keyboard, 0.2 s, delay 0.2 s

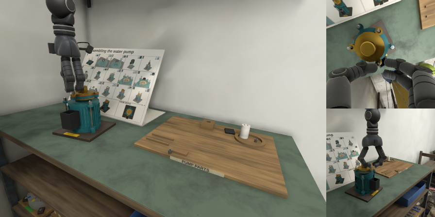R -315 128 566, 0 100 0, 65 0 -76, 13, tips 0 -19 159, 15 17 160, -15 17 160. Base. Camera 303, 1 30 95, 100 -4 0

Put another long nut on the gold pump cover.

> d47 f6 s15 e23
